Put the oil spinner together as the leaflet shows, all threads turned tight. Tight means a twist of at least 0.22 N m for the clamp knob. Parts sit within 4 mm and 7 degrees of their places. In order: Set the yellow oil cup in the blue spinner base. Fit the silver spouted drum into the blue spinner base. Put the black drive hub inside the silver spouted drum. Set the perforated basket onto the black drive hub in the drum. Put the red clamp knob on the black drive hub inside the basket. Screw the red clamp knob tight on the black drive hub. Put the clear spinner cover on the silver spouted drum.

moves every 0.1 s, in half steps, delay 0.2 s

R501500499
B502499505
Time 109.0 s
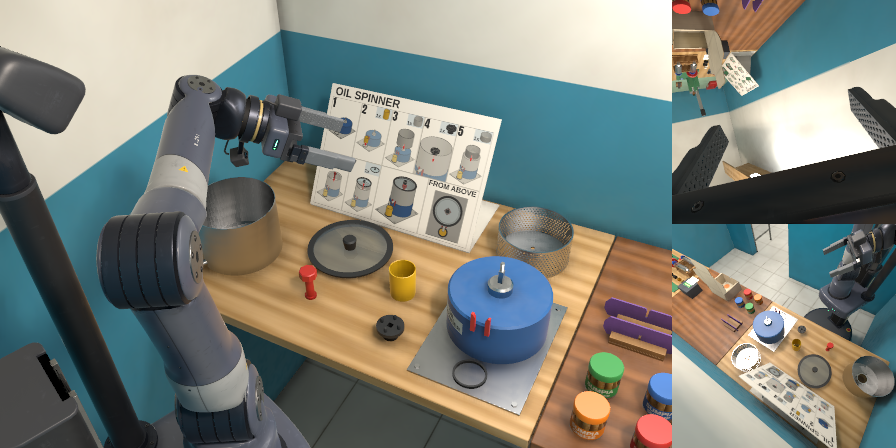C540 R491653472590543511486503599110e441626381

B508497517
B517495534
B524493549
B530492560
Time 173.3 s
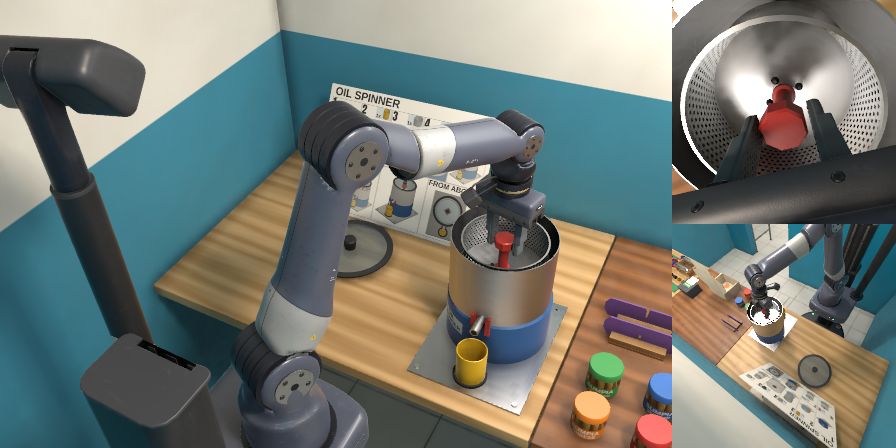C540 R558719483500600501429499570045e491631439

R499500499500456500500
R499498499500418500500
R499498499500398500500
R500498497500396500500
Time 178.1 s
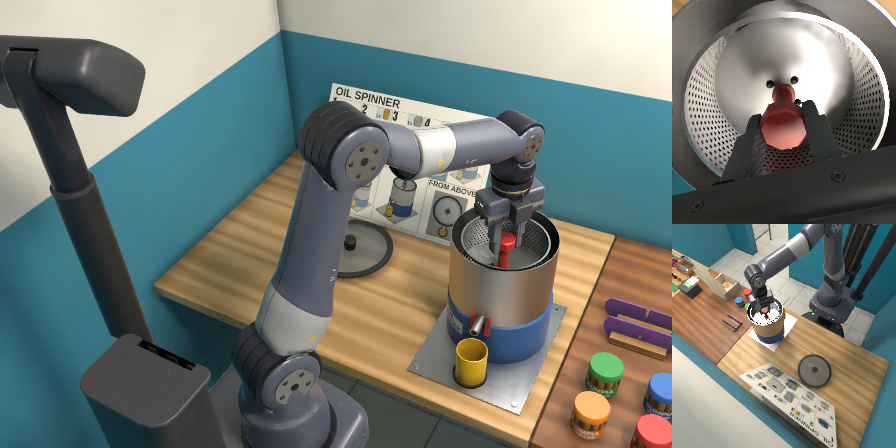C540 R558719482500600501596500528034e491631439

R500500500501606499500
R500500500501604499500
R500500500501606499500
R500500500501604499500
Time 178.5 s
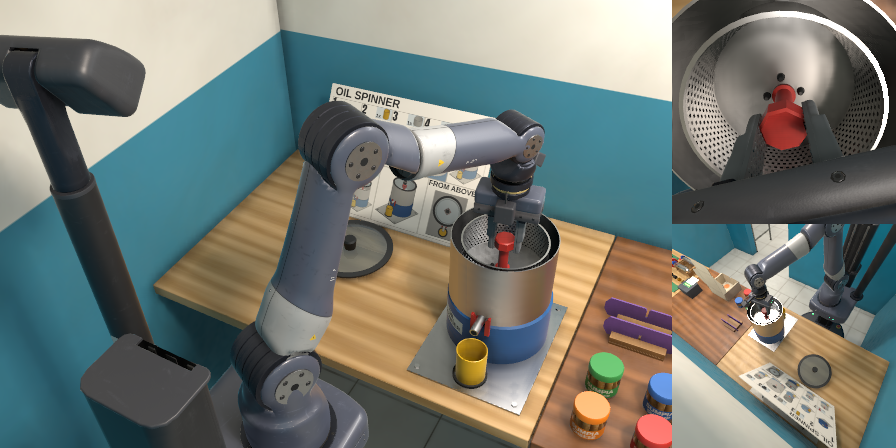C540 R558719482500600501588500452034e491631439

R500500500501604499500
R500500500501606499500
R500500500500606500500
R500500500500604500500
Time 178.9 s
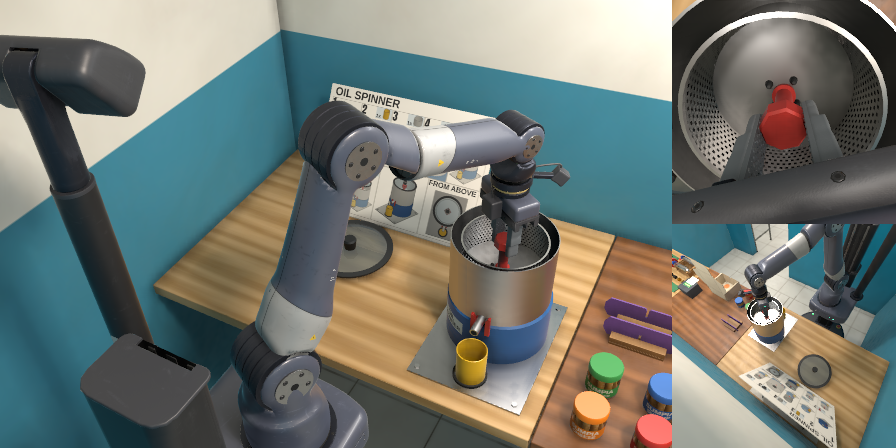C540 R558719482500600501537501407034e491631439

R500500500500606500500
R500500500500606500500
R500500500500606500500
R501500499500606500500
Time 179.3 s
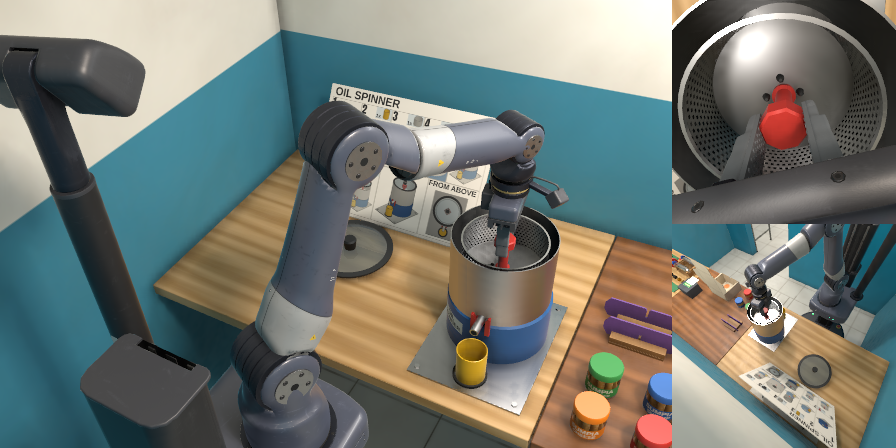C540 R558719482500600501452501413034e491631439

R500500497500606500500
R499500499500606500500
R499500499500606500500
R499500499500606500500
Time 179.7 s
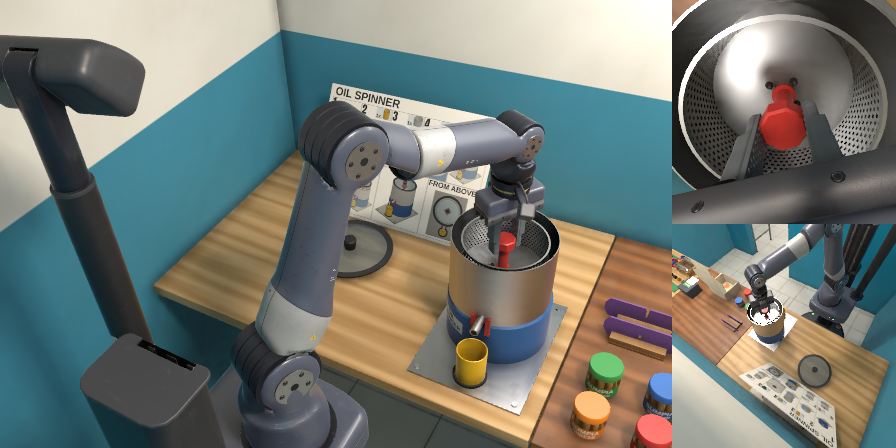C540 R558719483500600501404500472034e491631439

R499500499500604500500
R499500499500598500500
R499500499500562500500
hold
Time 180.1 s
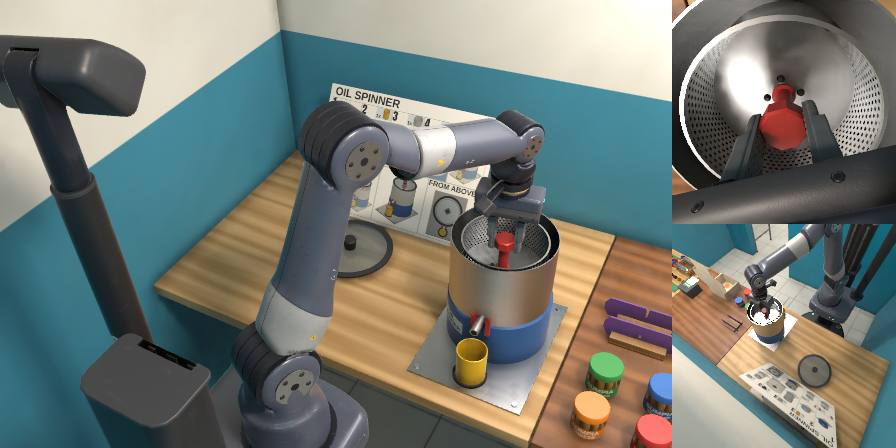C540 R558719483500600501413500549034e491631439

hold
hold
R499500499500500500511
hold
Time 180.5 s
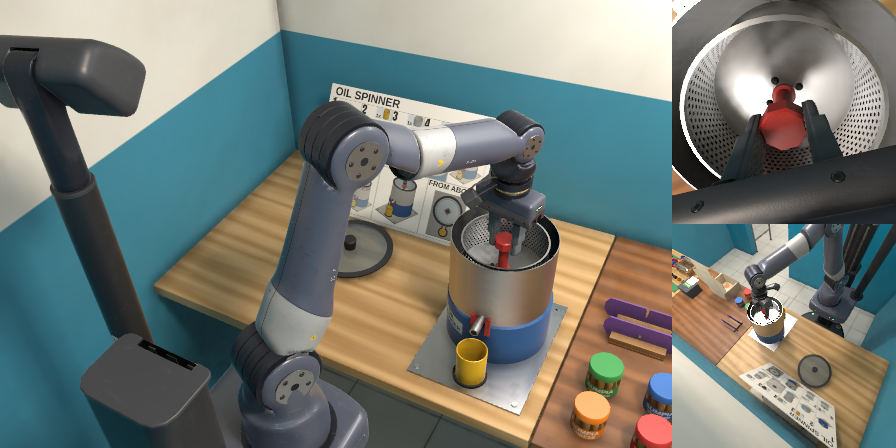C540 R558719482500600501429500570034e491631439

hold
hold
R500498500500476500500
R500498500500436500500
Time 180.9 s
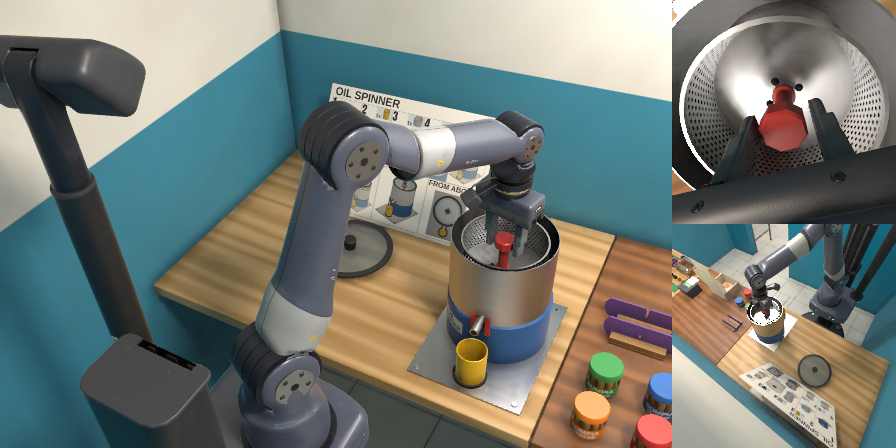C540 R558719482500600501429500570045e491631439

R499500499500406500500
R499500499500396500500
R500498497500394500500
R501498499500394500500
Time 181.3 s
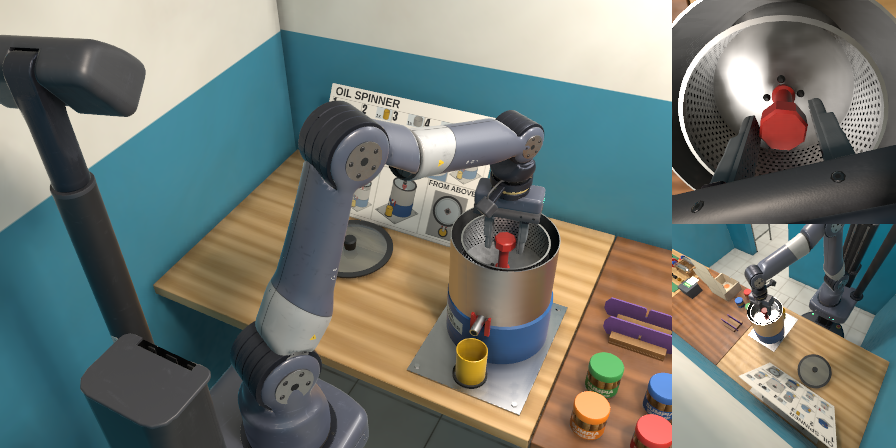C540 R558719482500600501404500527045e491631439

R500500500500394500500
R499500499500394500500
R499500499500396500500
R499498499500396500500
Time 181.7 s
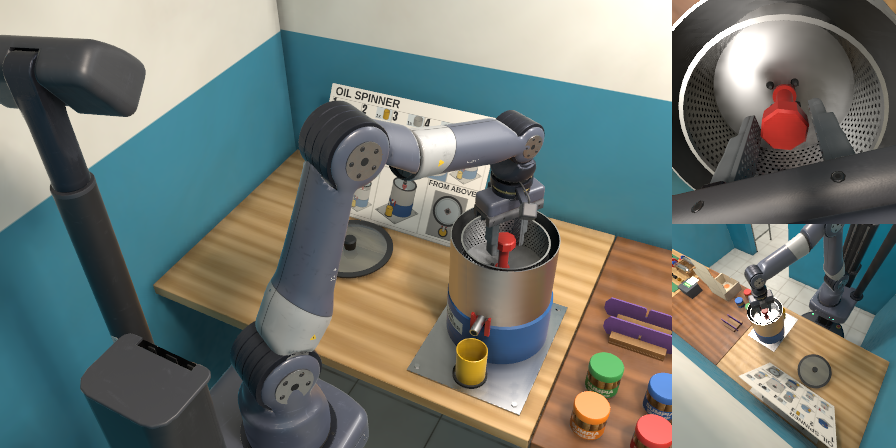C540 R558719483500600500413500451045e491631439

R500498500500396500500
R499498499500394500500
R499500499500396500500
R499500499500396500500
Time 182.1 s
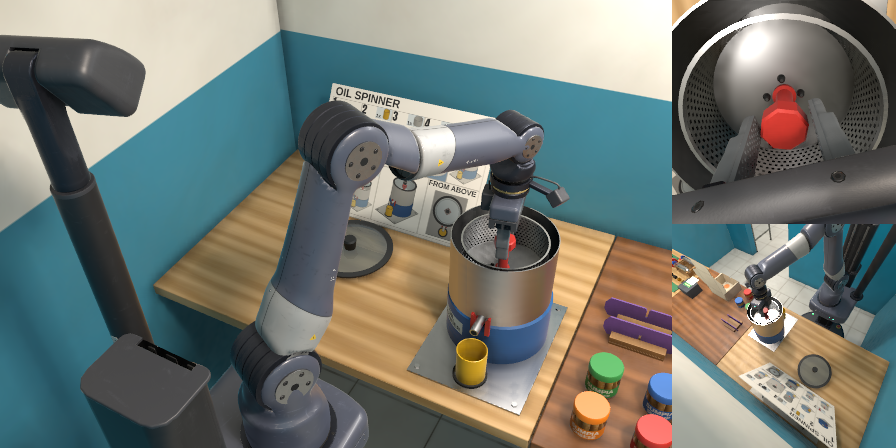C540 R558719483500600501473501404045e491631439

R500500500500396500500
R500500500500394500500
R500498497500396500500
R500498497500394500500
